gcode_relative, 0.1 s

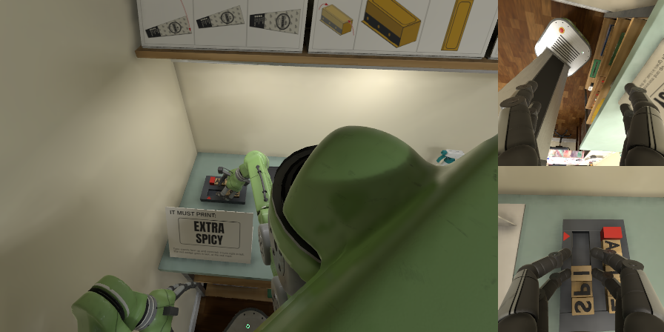R 506 -389 874, 50 29 -82, 57 -82 6, 28, tips 18 -22 146, 18 22 146, -18 23 147, -18 -23 147. L 250 1 968, -22 -21 -95, 69 -72 0, 126, tips 18 74 147, 18 -74 147, -18 -74 147, -18 74 147. Base. Head -50 49. Camera 81 -61 1633, 42 -51 -75, -77 -64 0

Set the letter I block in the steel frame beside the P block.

T1 G91 G1 X0.1 Y-0.9 Z-0.5 A0.5 B0.4 C0.0 S28.1
